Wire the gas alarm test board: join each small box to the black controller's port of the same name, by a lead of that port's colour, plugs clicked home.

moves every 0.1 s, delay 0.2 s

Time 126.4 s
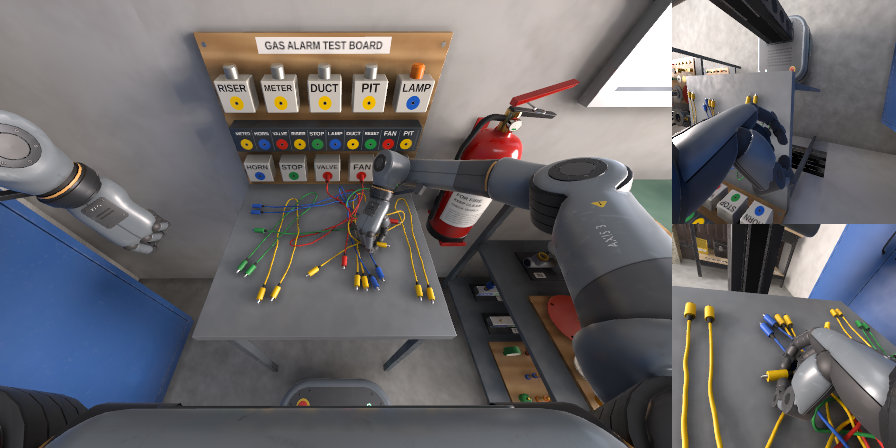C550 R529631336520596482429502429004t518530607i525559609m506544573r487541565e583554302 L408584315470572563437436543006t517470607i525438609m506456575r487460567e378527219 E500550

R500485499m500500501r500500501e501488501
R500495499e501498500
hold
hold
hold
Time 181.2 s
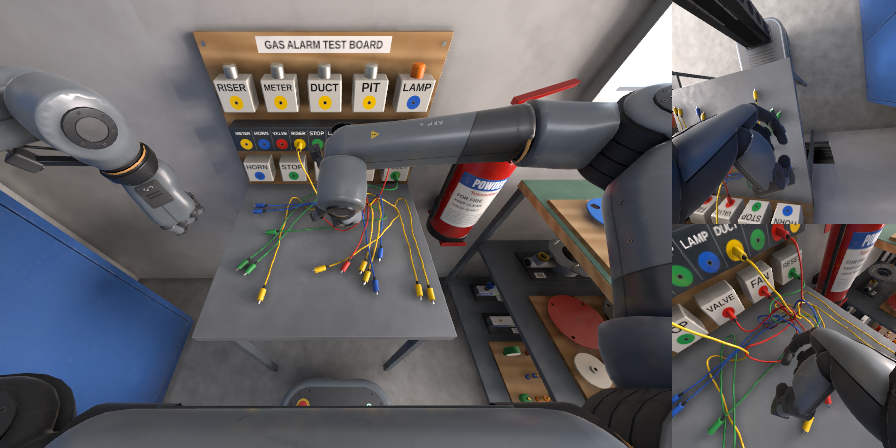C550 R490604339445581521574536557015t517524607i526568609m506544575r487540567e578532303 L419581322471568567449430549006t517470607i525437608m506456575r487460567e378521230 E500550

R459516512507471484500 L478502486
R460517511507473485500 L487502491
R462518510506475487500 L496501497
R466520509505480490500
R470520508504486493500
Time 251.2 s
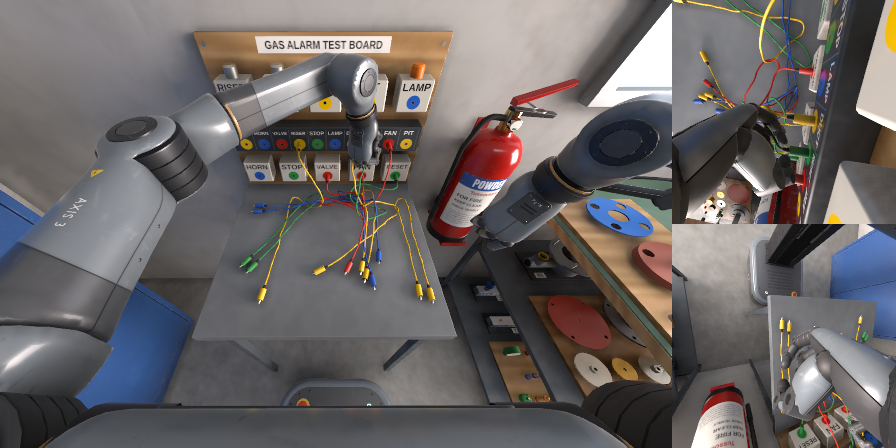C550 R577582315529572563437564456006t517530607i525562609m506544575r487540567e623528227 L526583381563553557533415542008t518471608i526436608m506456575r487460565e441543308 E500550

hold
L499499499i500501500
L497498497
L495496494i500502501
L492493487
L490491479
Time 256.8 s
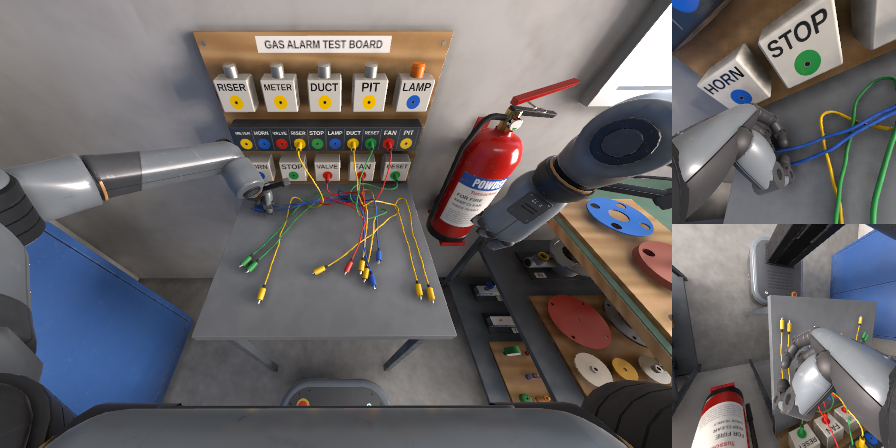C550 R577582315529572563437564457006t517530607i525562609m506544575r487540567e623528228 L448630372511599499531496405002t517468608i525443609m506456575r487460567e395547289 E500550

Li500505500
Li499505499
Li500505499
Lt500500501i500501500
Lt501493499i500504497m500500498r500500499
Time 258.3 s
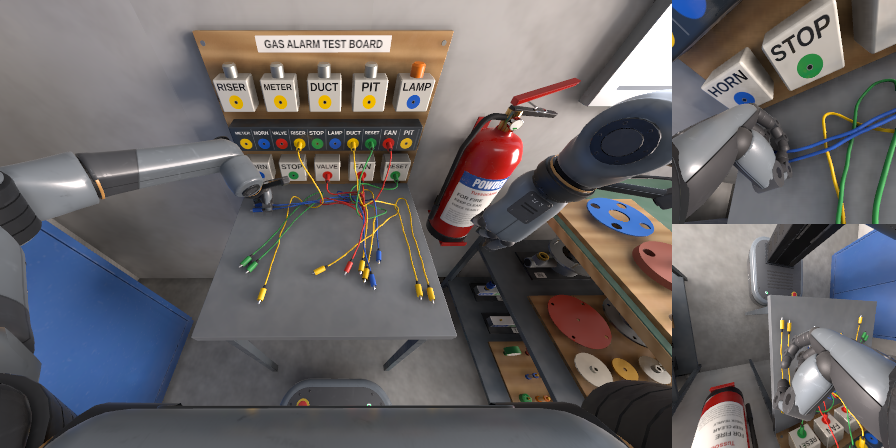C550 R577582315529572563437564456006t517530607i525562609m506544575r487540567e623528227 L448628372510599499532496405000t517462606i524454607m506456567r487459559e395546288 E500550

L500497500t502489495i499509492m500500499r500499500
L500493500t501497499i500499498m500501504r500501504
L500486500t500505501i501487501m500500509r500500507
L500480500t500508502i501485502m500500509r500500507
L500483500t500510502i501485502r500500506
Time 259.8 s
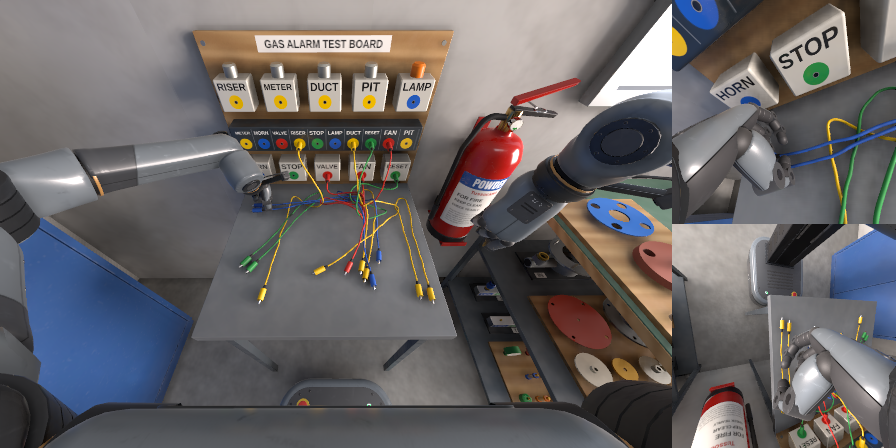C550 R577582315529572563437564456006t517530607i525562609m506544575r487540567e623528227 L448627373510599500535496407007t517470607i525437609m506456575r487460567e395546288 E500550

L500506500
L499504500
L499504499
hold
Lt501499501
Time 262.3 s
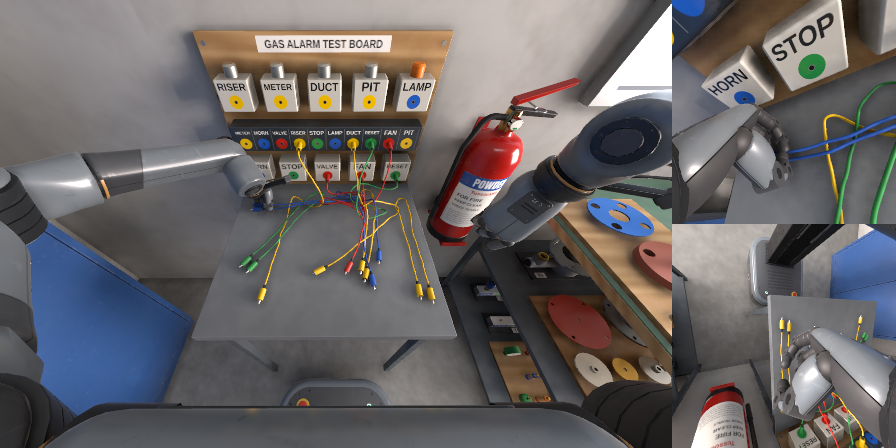C550 R577582315529572563437564456006t517530607i525562609m506544575r487540567e623528227 L448629373510599500535496407000t517463606i524454607m506456568r487460560e395547289 E500550

L500495500500499500500m500500497r500499498
L499488499500497500500
L499484497500495500500m500499498r500499499
L499484495500494500500
L498486491500493500500r500499499
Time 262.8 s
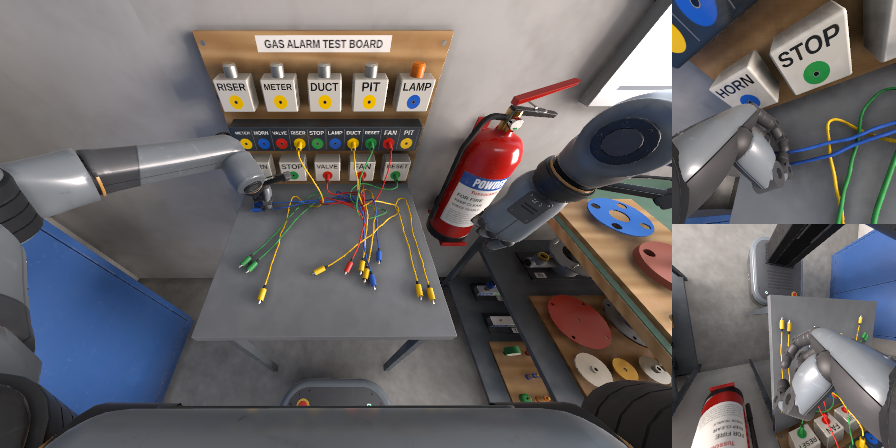C550 R577582315529572563437564456006t517530607i525562609m506544575r487540567e623528227 L448625372510599500539496408000t517463606i524454607m506456564r487459557e395545288 E500550

L498489487500492500500r500499499
L498492483501491500500
L498496479500491500500
L498500476500492500500
L498502476500492500500e496495495
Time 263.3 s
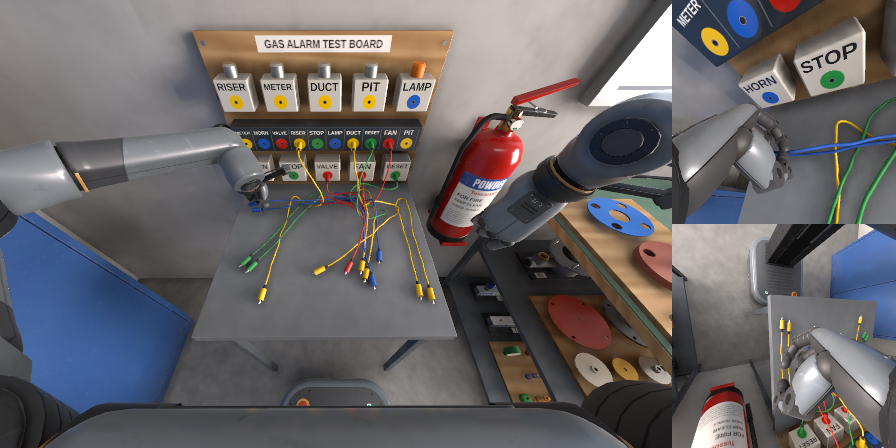C550 R577582315529572563437564456006t517530607i525562609m506544575r487540567e623528227 L447619364511599502553496415000t517463606i524454607m506455563r486457556e392542285 E500550

L498506477500491500500e498496497
L499508480500491500500
L500511483499492501500
L501513486499493501500
L501515488500494500500
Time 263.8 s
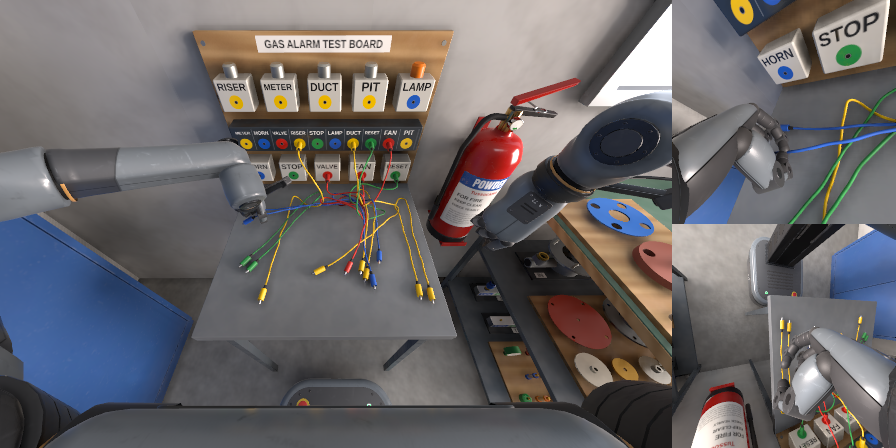C550 R577582315529572563437564456006t517530607i525562609m506544575r487540567e623528227 L446623353510599504566496425000t517463606i524454607m506455563r486457556e391541283 E500550

L501514491500495500500
L501509494t502490496i500508493m500500502r500500502
L500504498500499500500t501499500i501495499m500501506r500501505
Lt500508503i502483502m500501510r500502506
Lt500510502i502481502m500501509r500501505
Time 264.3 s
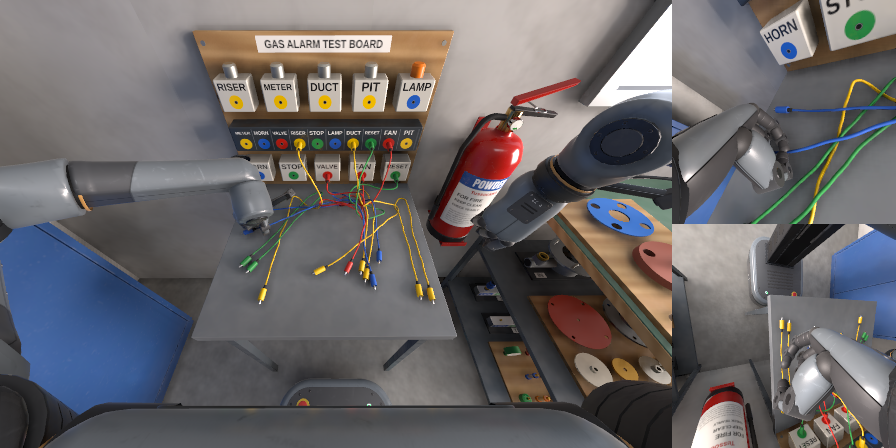C550 R577582315529572563437564456006t517530607i525562609m506544575r487540567e623528227 L446629348510599504571496430000t517463606i524453607m506455565r487458558e392543284 E500550

Lt500512502i502482501m500500506r500501506
Lt500506500i501492500r500501505
Lt500502500i500498500
Lt500499499i500502500
L500497500
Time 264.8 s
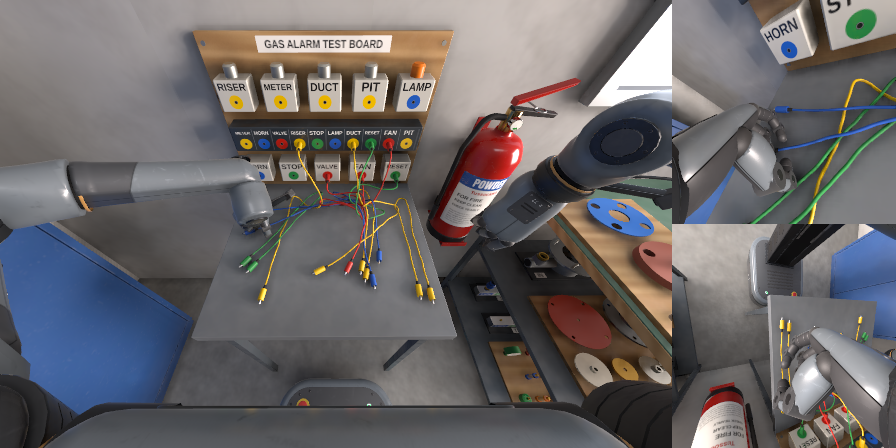C550 R577582315529572563437564456006t517530607i525562609m506544575r487540567e623528227 L446629348510599504571496430013t517474608i526433609m506456575r487460566e392543285 E500550

L500493500t500499500
L500484499
L500475499t501496499i500504499m500500499r500500499
L500479500t500498500i500503500m500500501r500499500
L500491500t500497499i500503499m500500499r500500499
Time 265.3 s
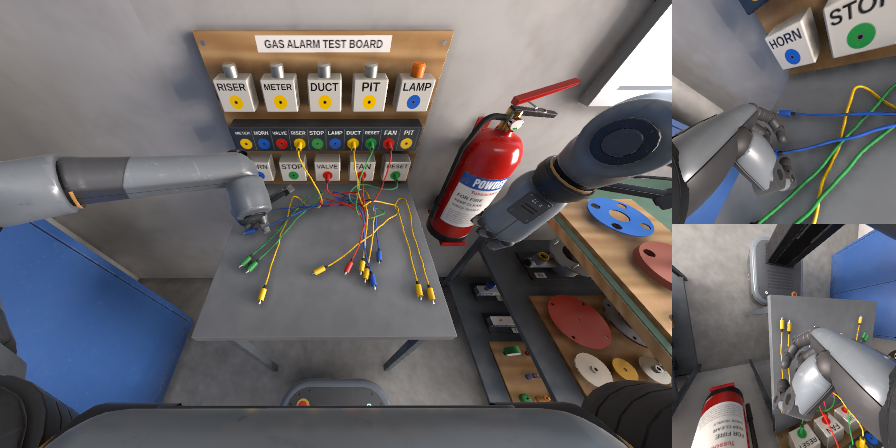C550 R577582315529572563437564456006t517530607i525562609m506544575r487540567e623528227 L446622348510599505571496430010t517472608i526435608m506456574r487460567e391540283 E500550

Lt499502501i500499501m500500501r500500501
Lt500500499i500501500
Lt500502501i500499501
R491499501500498498500 L499493499501496498500t500498499i500502499r500500499
R478498503501495497500 L497483497502490496500t501493498i500507497m500500497r500500497
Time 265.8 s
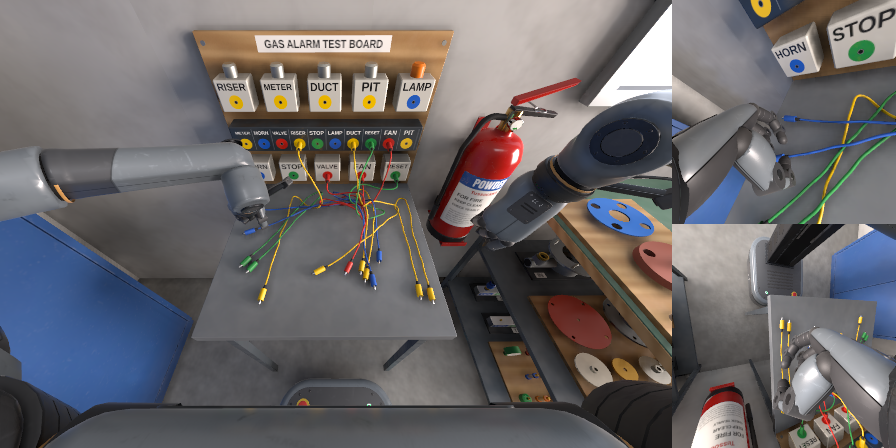C550 R577582315529572563437564456006t517530607i525562609m506544575r487540567e623528227 L446620348510599504571496430008t517471607i525437608m506456575r487460567e390540282 E500550

R469500504503488493500 L493478494504482492500t500500501i500500501m500500499r500500499
R465505504506479488500 L489479491506476489500t500501501i500498501m500500501r500500501
R463507503507473485500 L487480488508471487500t499502501m500500502
R464508503507470484500 L486481487509468486500m500500501
R466509504506468484500 L486483487508467486500
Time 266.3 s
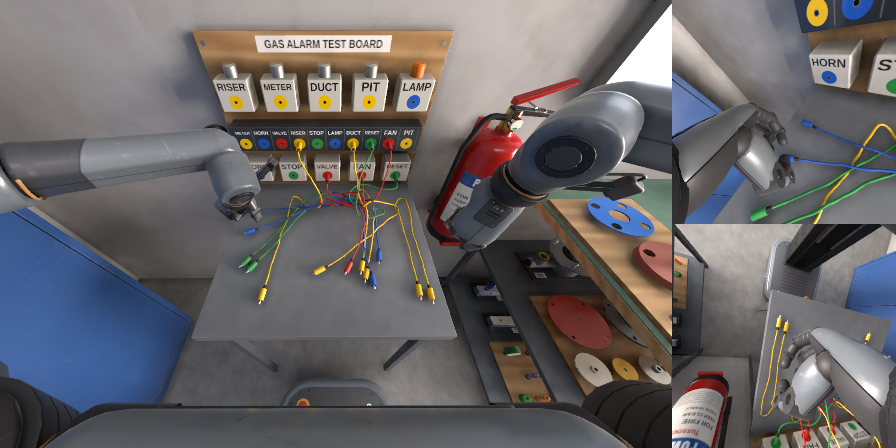C550 R560583317520562575464576447006t517530607i525562609m506544575r487540567e622524243 L442609345522596520591487460006t517470608i525438609m506456575r487460566e386536276 E500550

R466510505506467483500 L486485486508467486500
R468509505506467483500 L486487486509467486500
R469509505505467483500e483493536 L486487486509466485500
R470509505505467483500e481492533 L487488486508467485500
R470508506505467483500 L488489486508467485500
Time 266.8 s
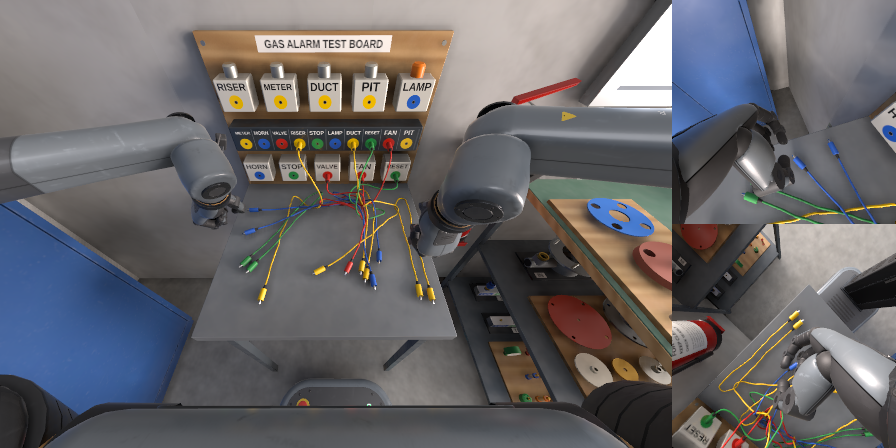C550 R541588321488552585524584452006t517530607i525562609m506544575r487540567e615521265 L435600338525583550591463517006t517470607i525437609m506456575r487460567e381534266 E500550

R470508506504467483500 L488489486508466484500
R471508506504467483500 L487490487507467484500
R471509507504467482500 L487490487507467484500
R470509507504468482500e476497525 L488490487506467484500
R469508507504467483500e475494521 L488490487505467483500
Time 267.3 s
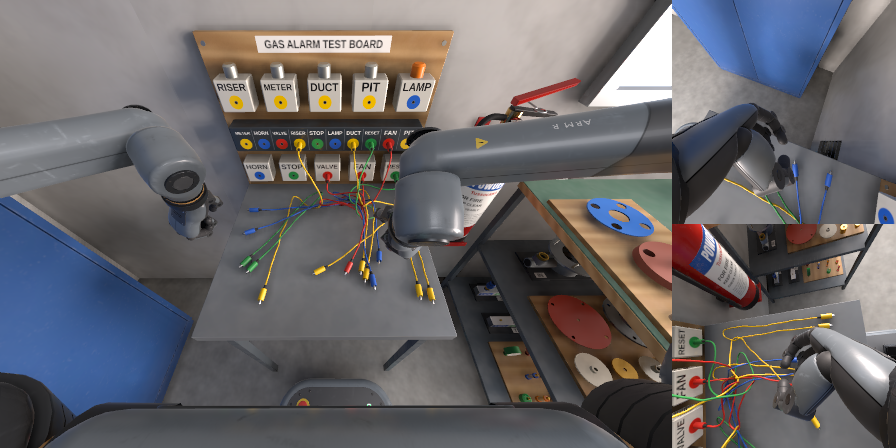C550 R523593324455556570571570490006t517530607i525562609m506544575r487540567e603519281 L427594331508569572550435557006t517470607i525437609m506456575r487460567e377531254 E500550

R469508508504467482500 L487491487504467483500
R468508508504468482500 L486490487504467483500
R467509508503468482500 L485489487503468482500
R466509509504468481500 L485489487502469482500
R464510509504468481500 L485489487502470482500
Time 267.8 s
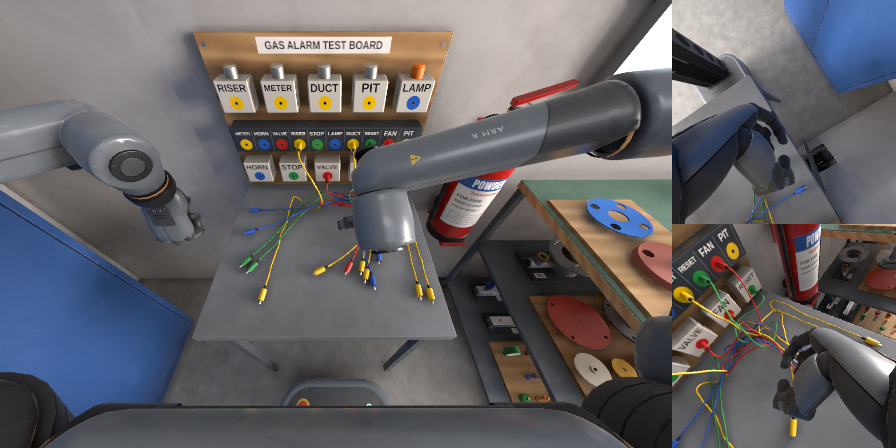C550 R505598327442570541580541543006t517530607i525562609m506544575r487540567e589518292 L419589324483565574486424563006t517470607i525437609m506456575r487460567e376526239 E500550

R463511509504469482500e465496513 L485490487501474483500e504495468
R462511510504469482500 L486491488500478485500e504498471
R460511511504469481500 L485491488500485489500
R458513512504469481500 L485491488500492494500
R456515513504471482500 L490494491500497498500
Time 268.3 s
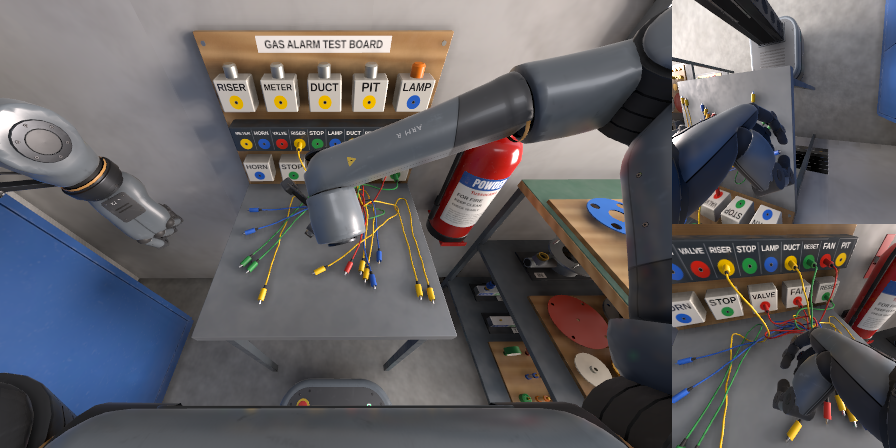C550 R484605332455588514549511586006t517530607i525562609m506544575r487540567e569516300 L410583317471571564439435545006t517470607i525437609m506456575r487460567e378523222 E500550

R454516515504474484500 L496498496
R452519520503483489500
R451522525501493496500
R455523532
R464521539
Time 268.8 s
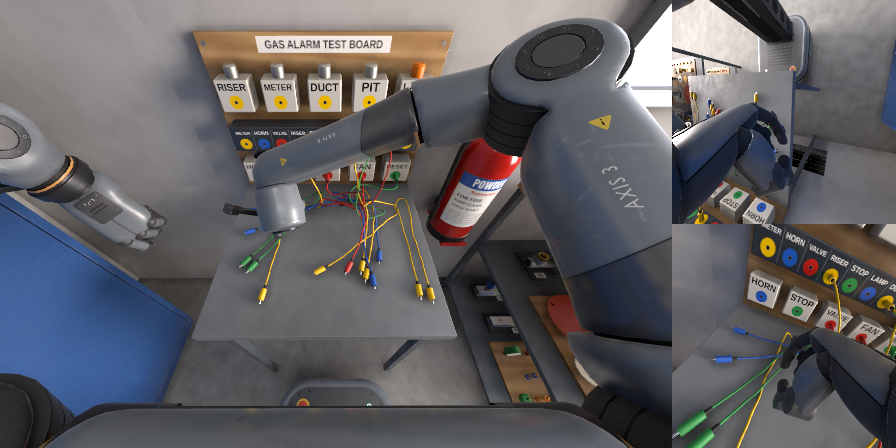C550 R459615342475597505514498599006t517530607i525562609m506544575r487540567e544526305 L408582315470572563437436543006t517470607i525437609m506456575r487460567e380522218 E500550

R478516542
R489511542
R496507537501501502500
R499504531
R501502520
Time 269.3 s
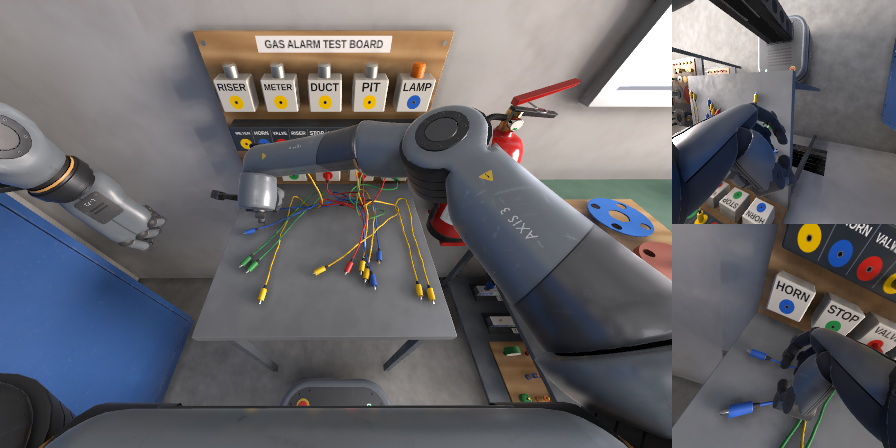C550 R447623363475597505514498599006t517530607i525562609m506544575r487540567e532542305 L408582315470572563437436543006t517470607i525437609m506456575r487460567e380522218 E500550

R501501508
hold
hold
R495502501501506504500
R490506502502511508500
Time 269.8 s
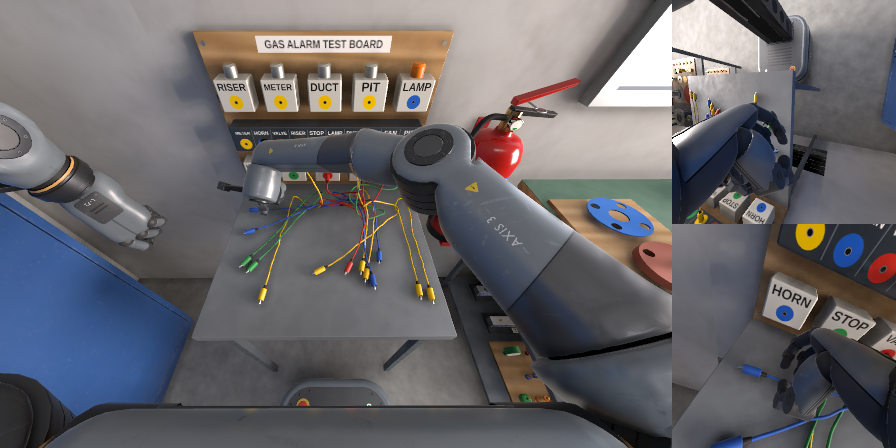C550 R448624368474596506514498599006t517530607i525562609m506544575r487540567e531545305 L408582315470572563437436543006t517470607i525437609m506456575r487460567e380522218 E500550

R487508500502512509500
R488508500502512509500
R492509500502508506500
R496511500
R498511500500500500500e497512498
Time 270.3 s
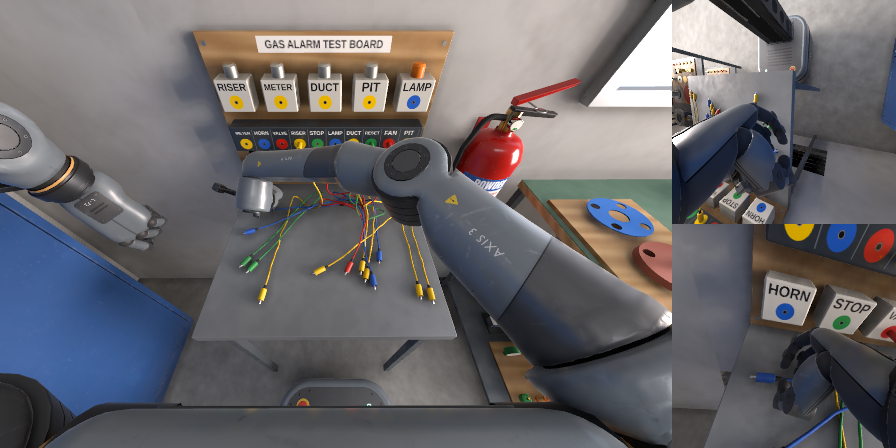C550 R442628369462591515533498594006t517530607i525562609m506544575r487540567e524549302 L408582315470572563437436543006t517470607i525437609m506456575r487460567e380522218 E500550

R499508501e500512499
R499505500e501507499
Re500507500
hold
Rt499499502
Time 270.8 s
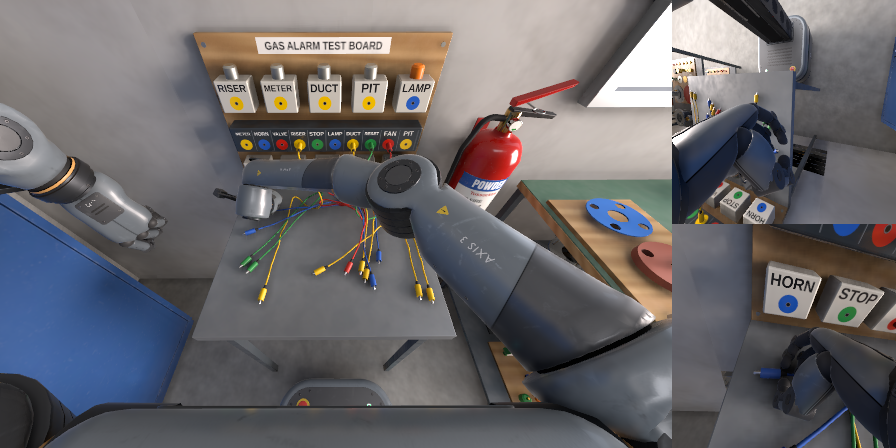C550 R441631370462591515534498594006t518531606i525562609m506544575r487540567e523554302 L408582315470571563437435543006t517470607i525437609m506456575r487460567e379522219 E500550

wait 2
R500503500t499499502
Rt499498502
R500502501t498498503e501503500
Rt499501502i500498500e501504500
R500503500t500504500i500495500
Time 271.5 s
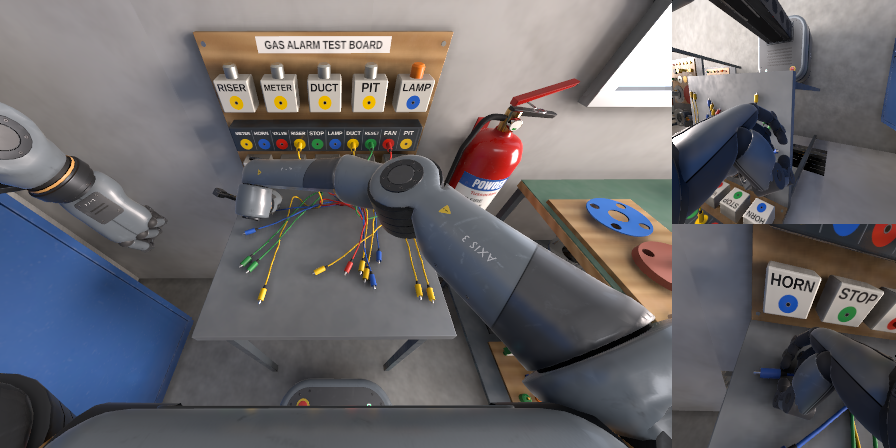C550 R441631370462591515534498594006t518531607i525562609m506544575r487540567e524554302 L408582315470571563437436543006t517470607i525437609m506456575r487460567e379522219 E500550

hold
Ri500495500
Rt499502500i499495500
Rt499499501i500498500
Rt500503499i500495497m500500499r500500499
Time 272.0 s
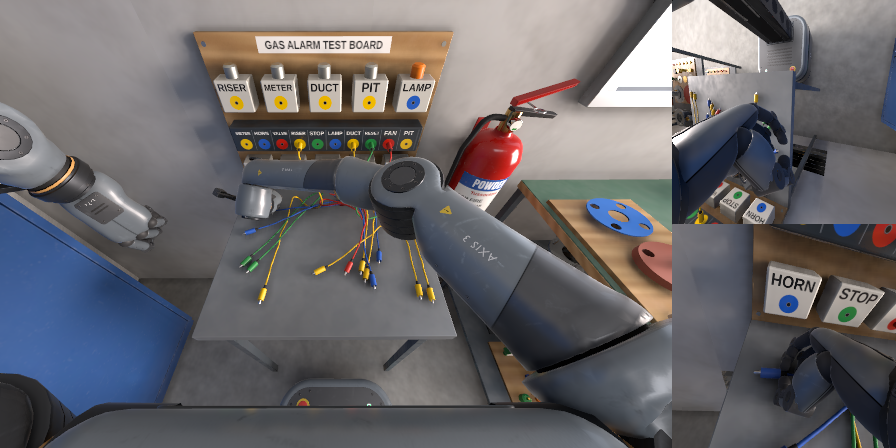C550 R441631369462591515534498594000t518534607i525556609m506544575r487540567e524555302 L408582315470572563437436543006t517470607i525437609m506456575r487460567e379522219 E500550

Rt501510496i499490494m500500497r500500497
Rt502514493i499487491
R500497501t501513494i499489493m500500497r500500497
R500492500t502513494i499489493m500500497r500500497
R499485500t502511496i499490495m500500497r500500497
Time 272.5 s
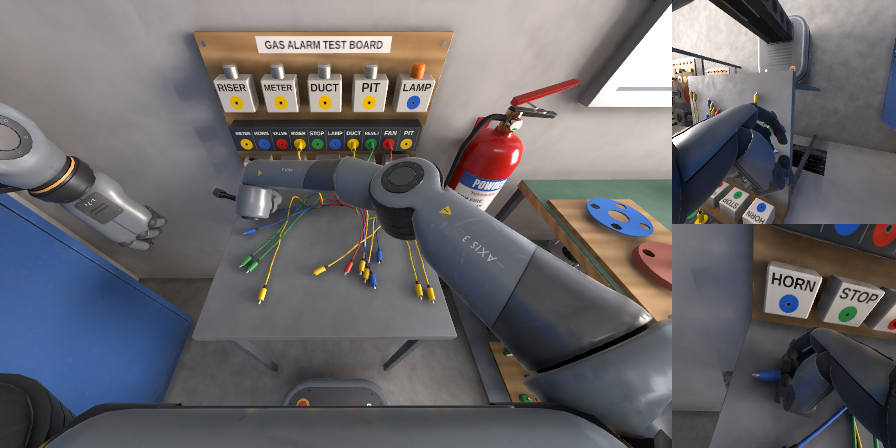C550 R441631369462591515534498594000t517537606i524552607m506544572r487540564e524555302 L408582315470572563437436543006t517470607i525437609m506456575r487460567e380522218 E500550

R499480500t502506498i499494497m500500497r500500497
R498477500t502505499i500495498m500500497r500500497
R498478499i500494497m500500497
R499486500t502506498m500500497r500501498
Rm500500497r500501498
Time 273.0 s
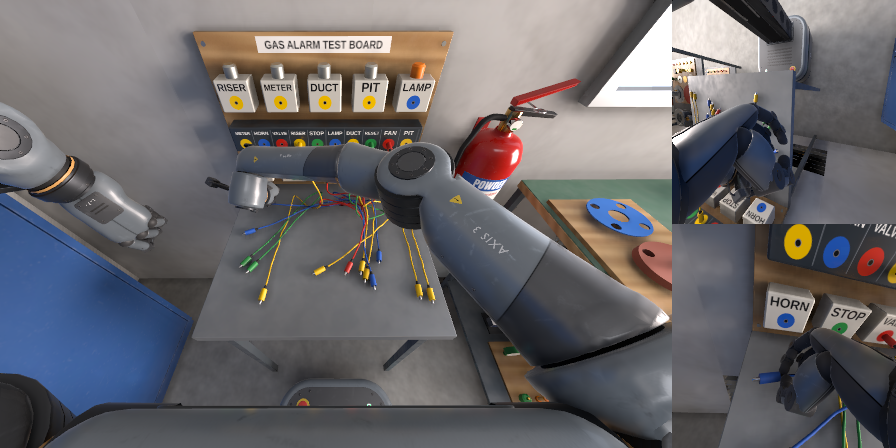C550 R440620369462591516534498594000t516537607i524552608m506544567r487540559e526549303 L408582315470572563437436543006t517470607i525437609m506456575r487460567e380522218 E500550

hold
R500500500
R500500497m500501499r500501499
R500498483
R501496466
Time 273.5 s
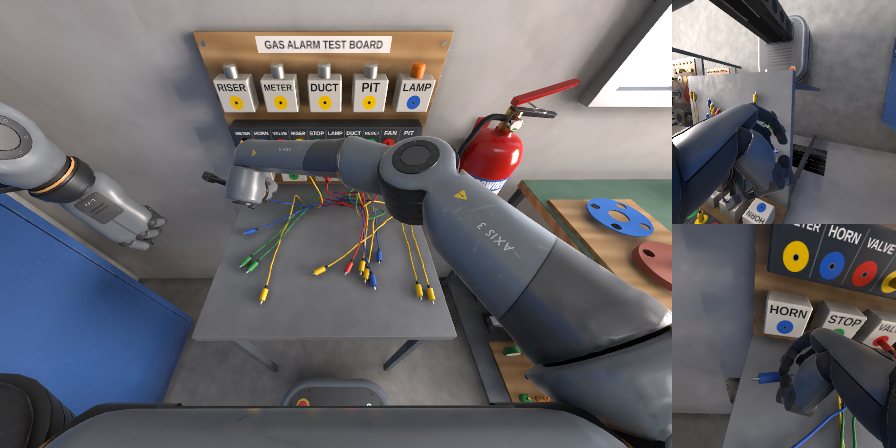C550 R440619369462591515533498594000t516537607i524552608m506544564r487542557e526548303 L408582315470572563437436543006t517470607i525437609m506456575r487460567e380522218 E500550

R501494455497501502500t502507497i499493496r500501500
R501493453491503506500t502509496i499492495
R501494461482507513500t503511495i499490494
R502495472475511519500t503512494i499489493
R502495478471514522500t503510495i499490494
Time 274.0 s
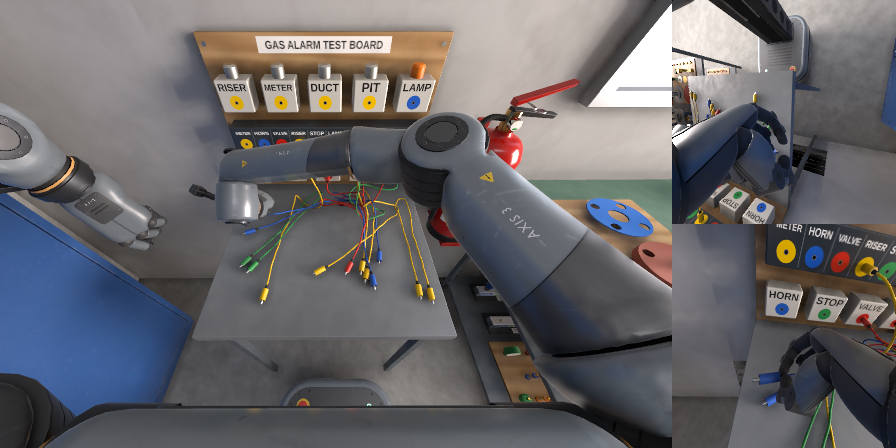C550 R440616347453588506538514592000t516538607i524552608m506545564r486543557e535542306 L408582315470572563437436543006t517470607i525437609m506456575r487460567e380522219 E500550

R502495480471515523500t503507497i500493496m500500501r500499501
R501495481472516523500t502504499i499496498m500499503r500499502
R499494482472517522500m500499504r500499504
R497493485473518521500m500499504r500499504
R495493490474519521500
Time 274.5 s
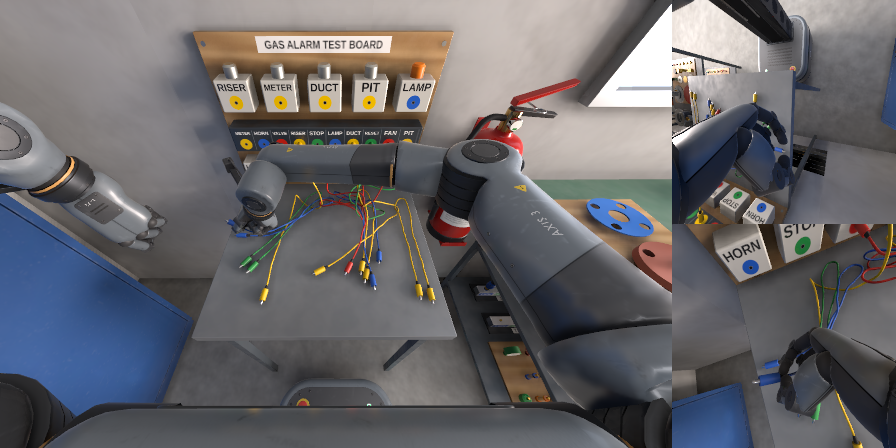C550 R439613335419557485541572556000t515537608i524552609m506544566r487542559e551554308 L408582315470572563437436543006t517470607i525437609m506456575r487460567e380522218 E500550

R493496501475520520500t503506497i500494497m500500502
R493500511475522519500
R495502516475522519500t503507497i500493496
R497503517475523518500t503508496m500500499r500500499
R498504518475524517500t503509496i500492495
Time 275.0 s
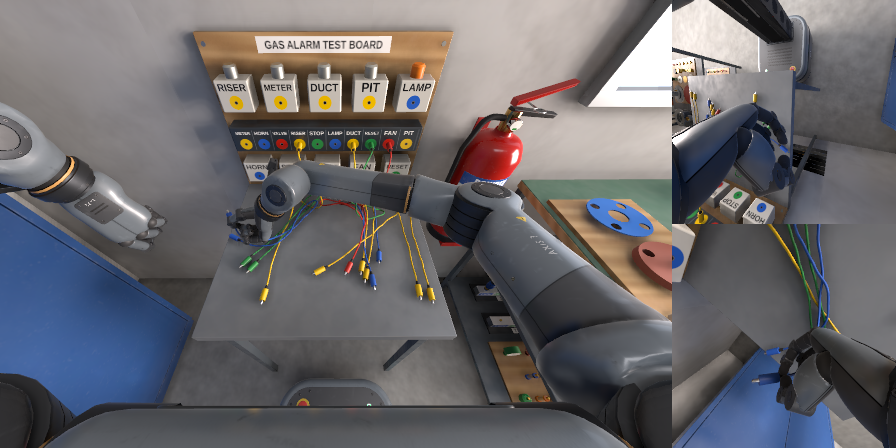C550 R435610337402519504519598500000t516537608i524551609m506544569r487541561e558571305 L408582315470572563437436543006t517470607i525437609m506456575r487460567e380522218 E500550

R498503518476524517500m500500498
R497502519476525516500t503510495i499491494r500500499
R498502523477524514500i499490494m500500498r500501498
R498502533484516510500t503511494i499490493
R498502543492509505500i499489493
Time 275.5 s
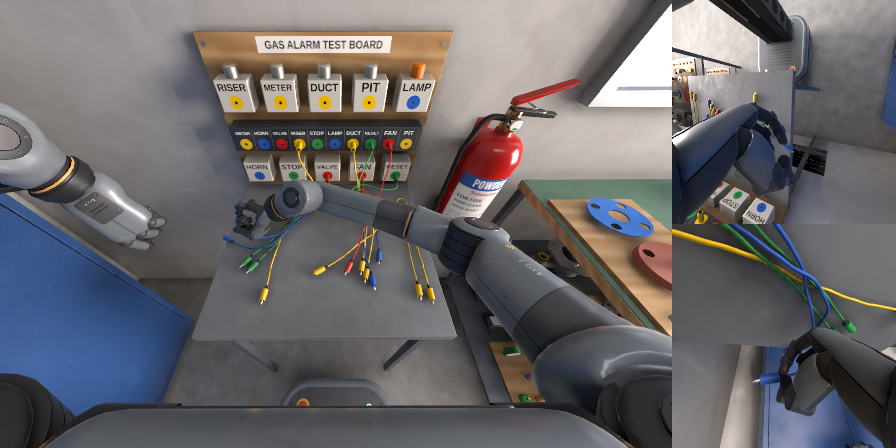C550 R434611350411501545478587456000t516538608i524551609m506544567r487541560e558583300 L408582315470572563437436543006t517470607i525437609m506456575r487460567e380522218 E500550

R499502544497504502500t503512494
R500501540
R500500532t503508496i499492495
R500500525t503505498i500495497m500500501r500499501
R500500514t503504498i500496497m500500502r500499502
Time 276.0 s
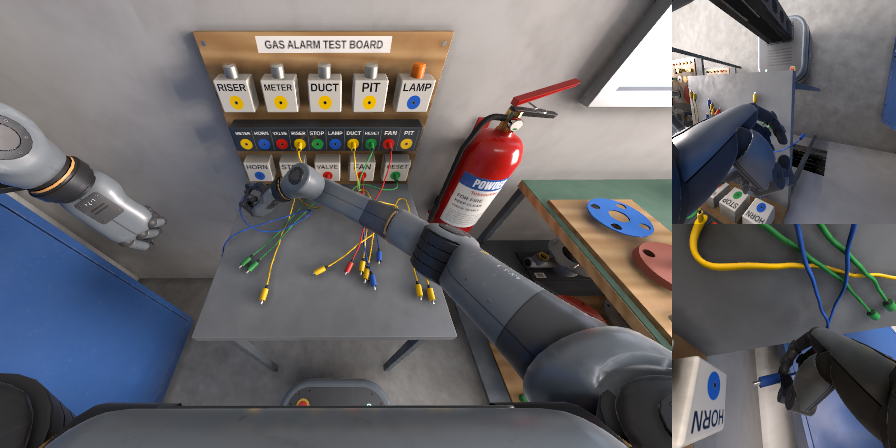C550 R434612372415500552470582451000t515538607i524551609m506544566r487542559e544584299 L408582315470572563437436543006t517470607i525437609m506456575r487460567e380522218 E500550

hold
Rm500500503r500500503
hold
Rm500500501r500500501
hold
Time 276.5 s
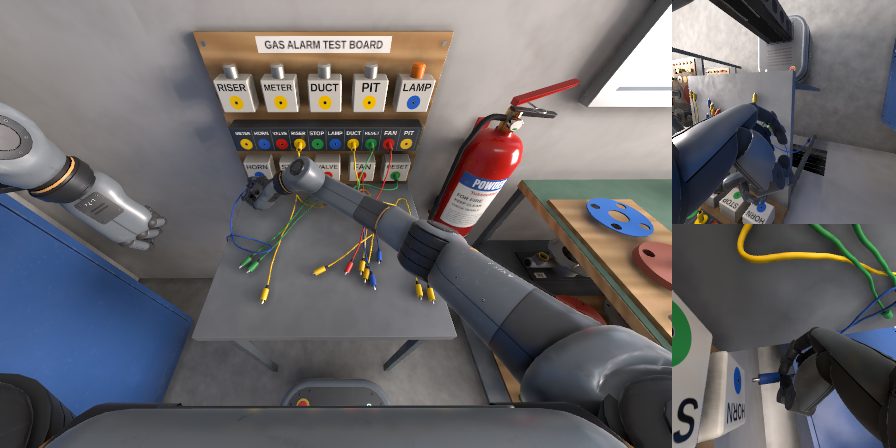C550 R434612376415500552470582451000t516538608i524552609m506544569r487541562e540582299 L408582315470572563437436543006t517470607i525437609m506456575r487460567e379522218 E500550

R499500504498501501500m500500499r500500499
R500501509496503502500
R500501510497502502500
R500500508
R500500505
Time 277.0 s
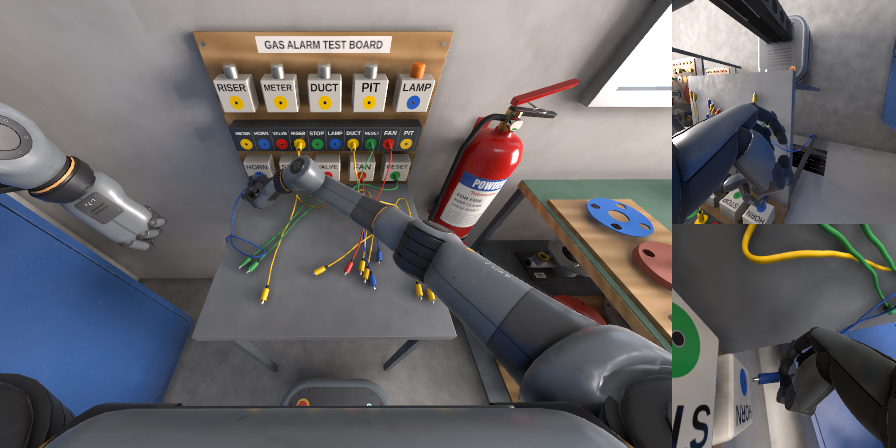C550 R434612379416500554467579449000t516538608i524552609m506544569r487541561e537581298 L408582315470572563437436543006t517470607i525437609m506456575r487460567e380522218 E500550

R502500504
R503500502501501499500
R505501501503502498500
R507501501504502497500
R508501501504502497500
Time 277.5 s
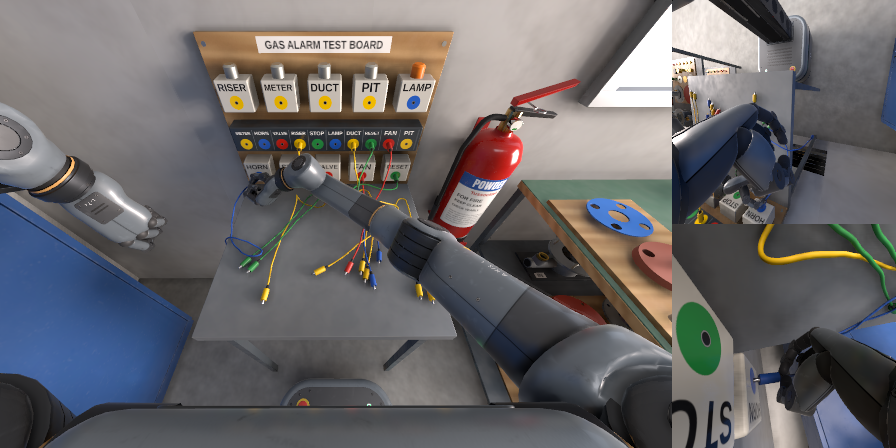C550 R435612380417500555468581451000t515538608i524552609m506544569r487541561e537581299 L408582315470572563437436543006t517470607i525437609m506456575r487460567e380522218 E500550

R509500501504502497500t503506498i500494497
R509500501504502497500t503506497
R506500501t503507497i500493496
R503500502501500500500t503508496
R502500502i499492495
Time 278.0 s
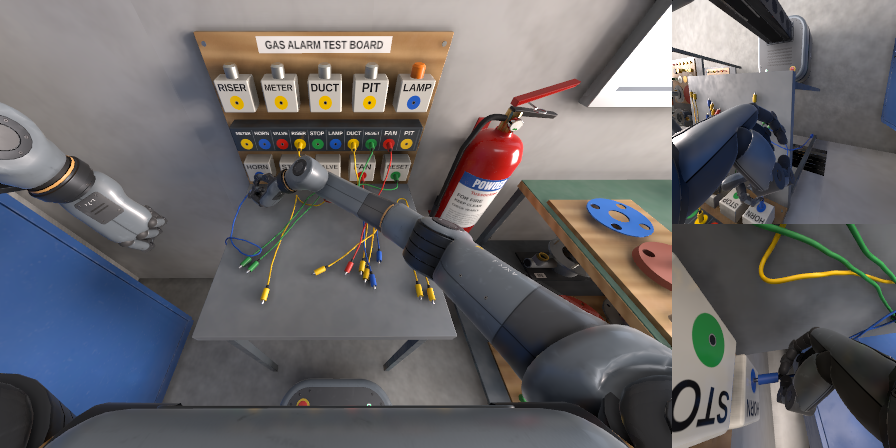C550 R438613380418500557470586457000t515538608i524552609m506544569r487541561e543581300 L408582315470572563437436543006t517470607i525437609m506456575r487460567e380522218 E500550

Rt503509496i499491495m500500499r500500499
Rt503509495i499491494
hold
Rt503511494i499489493m500500499r500500499
hold
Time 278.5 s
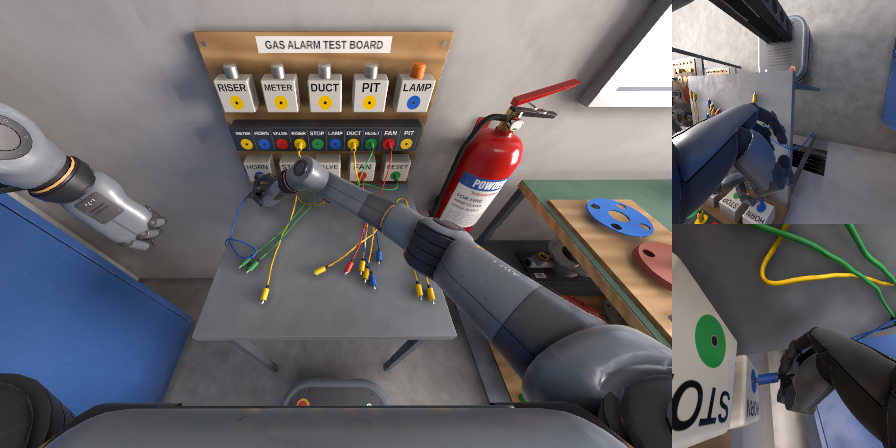C550 R438613380418500557471586457000t515538608i524552609m506544568r487541560e543582300 L408582315470572563437436543006t517470607i525437609m506456575r487460567e380522218 E500550

hold
R503500503t504512493i499488492m500501499r500501499
R504499505
R504499507t504513492i499487491m500500498r500501499
R504499509
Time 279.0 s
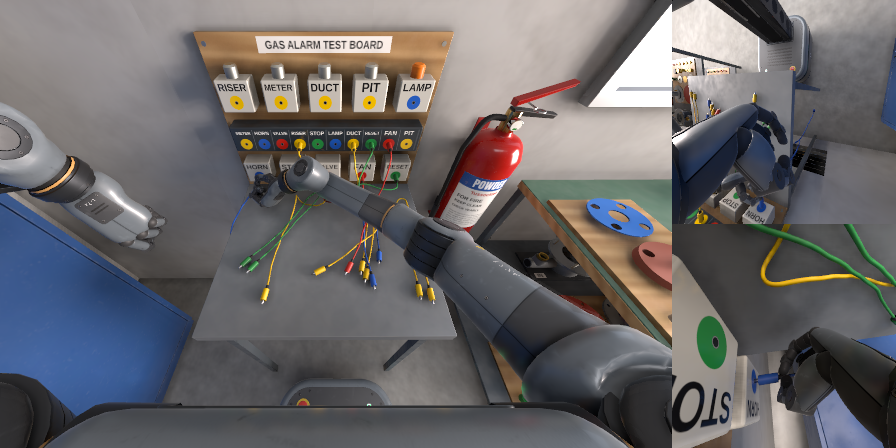C550 R439613380418500557471585457000t515538608i524552609m506545567r487542559e543582300 L408582315470572563437436543006t517470607i525437609m506456575r487460567e380522218 E500550

R504499510t505514492i499486491r500500499
R504498510
R503497508t505515491i499485489m500501499r500500499
R502497509
R501498509
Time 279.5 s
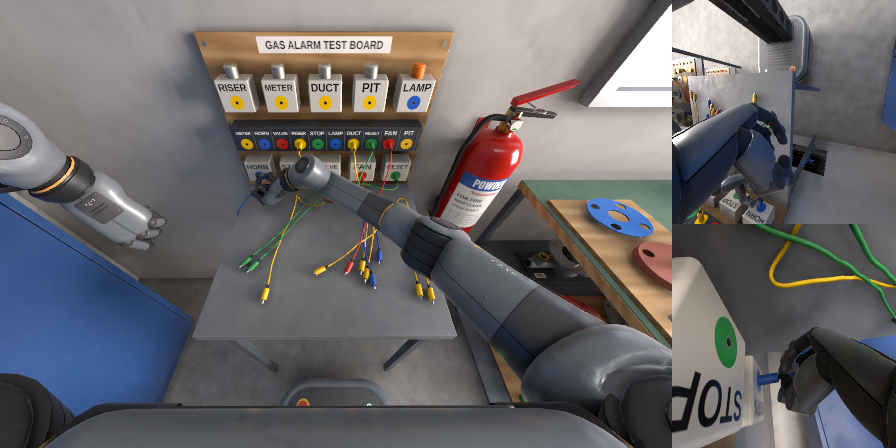C550 R439613382417501556471585457000t515539608i524552609m506544565r487542558e542581300 L408582315470571563437436543006t517470607i525437609m506456575r487460567e380522219 E500550

R501498508
R502499505
R503499502501501500500
R504500500
R503500499
